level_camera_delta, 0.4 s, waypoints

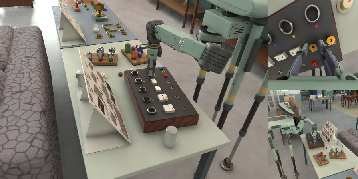R 114 624 1012, 0 100 0, 17 0 99, 31. Base. Camera 727, 2 60 80, 100 -3 0

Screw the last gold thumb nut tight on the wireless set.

R500500500500388499500 B500500500
